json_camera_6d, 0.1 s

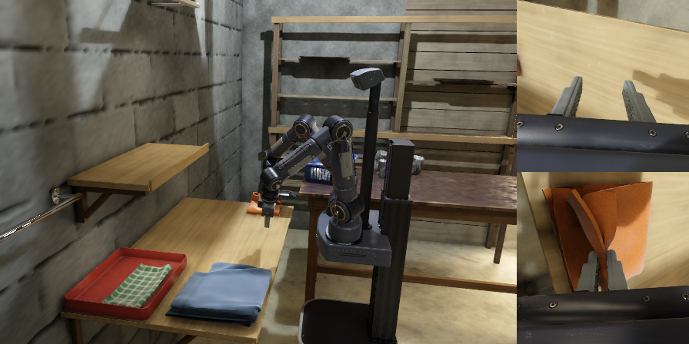R 44 129 2157, -9 95 -31, -11 -32 -94, 10. L 39 195 1669, -4 75 66, -14 65 -75, 50. Base. Camera 770, 2 -96 -27
{"right": {"position": [0.044, 0.129, 2.157], "rotation": [0.990, 0.055, -0.132, -0.108, -0.320, -0.941], "gripper": 0.010}, "left": {"position": [0.039, 0.195, 1.669], "rotation": [0.989, 0.125, -0.078, -0.141, 0.646, -0.751], "gripper": 0.050}, "base": [0.000, 0.000, 0.000]}

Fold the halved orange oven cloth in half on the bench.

{"right": {"position": [0.045, 0.138, 2.164], "rotation": [0.990, 0.055, -0.132, -0.108, -0.320, -0.941], "gripper": 0.005}, "left": {"position": [0.039, 0.195, 1.669], "rotation": [0.989, 0.125, -0.078, -0.141, 0.646, -0.750], "gripper": 0.050}, "base": [0.000, 0.000, 0.000]}
